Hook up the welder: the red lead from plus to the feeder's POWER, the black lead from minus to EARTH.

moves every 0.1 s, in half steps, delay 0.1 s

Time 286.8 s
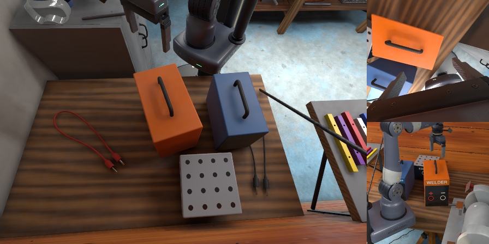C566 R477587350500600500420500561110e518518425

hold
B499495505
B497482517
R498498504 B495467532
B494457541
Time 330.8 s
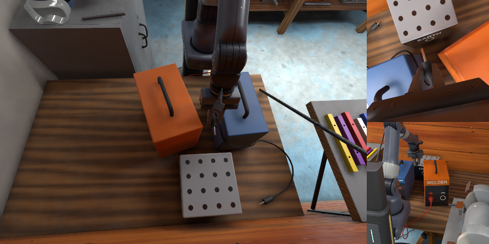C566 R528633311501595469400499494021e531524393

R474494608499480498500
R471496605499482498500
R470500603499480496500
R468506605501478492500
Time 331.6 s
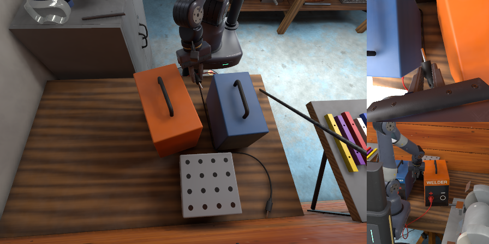C566 R515634356522594475409511460021e530517423

R461524602517456476500
R456524599518458478500
R448522585518466475500
R440520566522478473500
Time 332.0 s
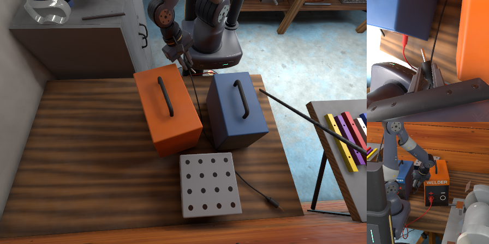C566 R507640378543590495428531438021e521518417

R428518542525490470500
R419516521528502468500
R412516499529514466500
R408518484532522467500
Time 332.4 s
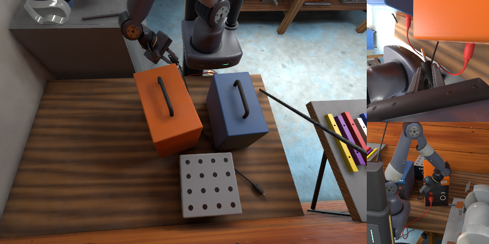C566 R491643386564576511441558443021e498527406

R409526475529528466500
R418534474526528469500
R425544470520528471500
R431552471517526473500
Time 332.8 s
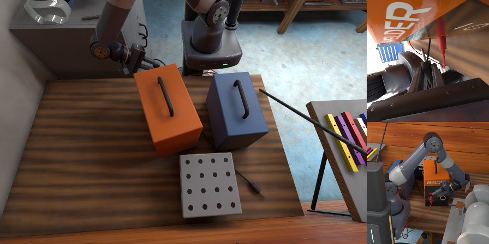C566 R472650381583555510450581469021e472546398

R444550475512524480500
R458544480509520485500
R473530486505512491500
R483518491503508495500
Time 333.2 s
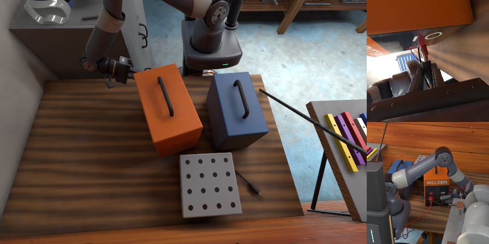C566 R461660376591541499459590483021e457567396

R493508495
R499502498
hold
hold
hold
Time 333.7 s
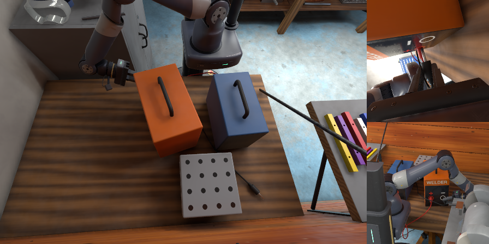C566 R459662375592540497460590485021e455572396

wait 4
R503510498
R505520496
R507520492499498498500
R506514488
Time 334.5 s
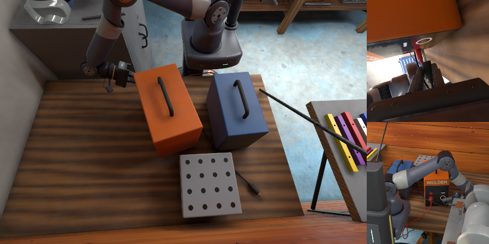C566 R460665374592540498460591485021e454573395

R508508481
R509502480
R509500483
R507500487
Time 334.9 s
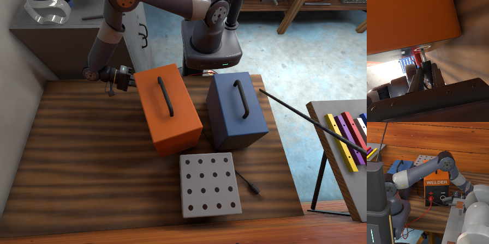C566 R462667370592540498461591485021e455575393

R503496488
hold
hold
hold
R503496490
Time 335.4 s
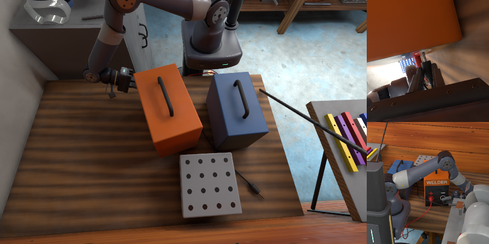C566 R462667369592540499460591485021e455575391

R506496482
R508496475
R512496467
R515496458
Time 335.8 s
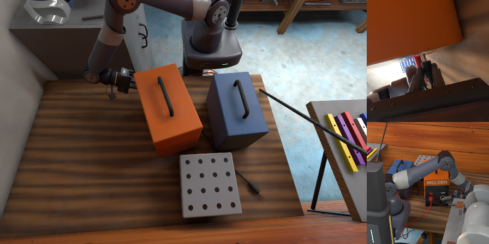C566 R463667368592540500460591485021e456576390

R515496455
R511496466
hold
hold
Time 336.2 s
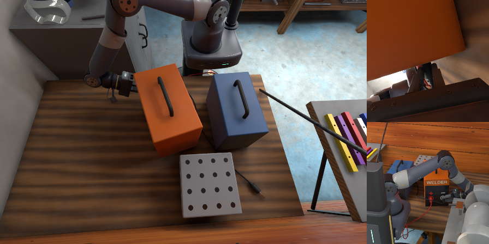C566 R464667364592540500460591485021e457576388

R501496492
R499496498
hold
hold
hold
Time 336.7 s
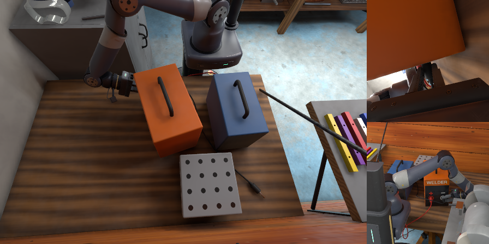C566 R464667364592540499460591485021e457576388

R499496498497502500513
hold
R499496498
R500498500499502498500
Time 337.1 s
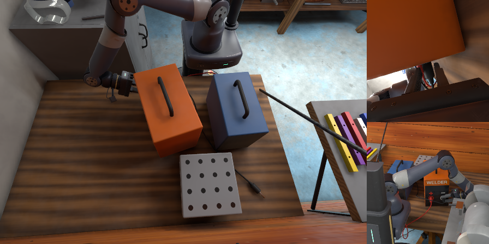C566 R464667363592540498460590485034e457576388

hold
hold
hold
R488492504500500503500
R471484505497500505500
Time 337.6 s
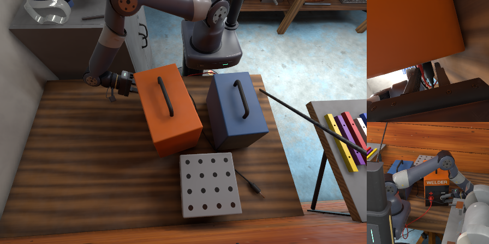C566 R464667363592539497461591484034e456576389

R446468502494498512500
R428452493491498517500
R429434472487498526500
R446424451485498530467
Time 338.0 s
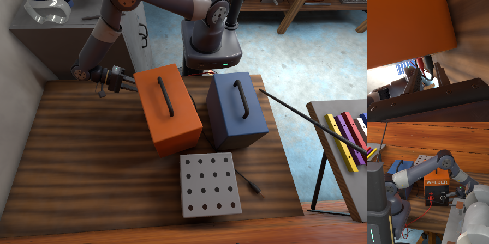C566 R453660363588547496454586480034e456573392

R471418431486498531500
R491420421488500530500
R510424416488502527500
R526424413488502527500
